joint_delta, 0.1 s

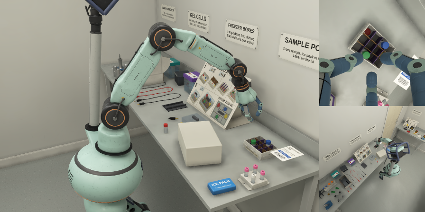R joints 17 20 94 4 36 59, 565 -166 176, 36 -10 -93, 17 -97 17, 31, tips 0 -24 147, 20 12 147, -20 11 146. Torso joints 259. Base. Camera -263 -1127 813, 33 84 -43, 93 -38 -4

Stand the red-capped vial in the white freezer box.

R473437599499464487501t500500500i500500500m501499500 B500500500
